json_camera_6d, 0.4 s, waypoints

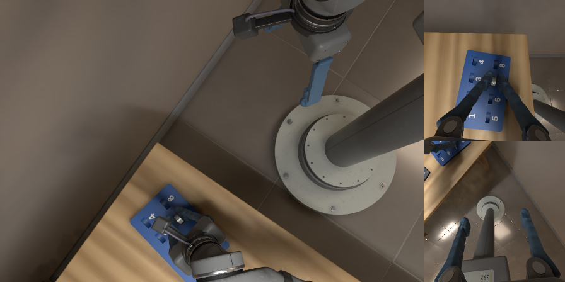R 129 -129 621, 1 19 98, -39 -90 18, 124. L -75 167 836, -35 -18 92, 70 -70 13, 9. Camera 890, 0 -19 -98
{"right": {"position": [0.129, -0.129, 0.621], "rotation": [-0.919, 0.389, -0.070, -0.395, -0.902, 0.177], "gripper": 0.124}, "left": {"position": [-0.075, 0.167, 0.836], "rotation": [-0.617, -0.694, -0.371, 0.704, -0.698, 0.133], "gripper": 0.009}}

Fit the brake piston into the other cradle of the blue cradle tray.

{"right": {"position": [0.129, -0.129, 0.621], "rotation": [-0.919, 0.389, -0.070, -0.395, -0.901, 0.177], "gripper": 0.124}, "left": {"position": [-0.075, 0.168, 0.842], "rotation": [-0.617, -0.694, -0.371, 0.704, -0.697, 0.134], "gripper": 0.007}}
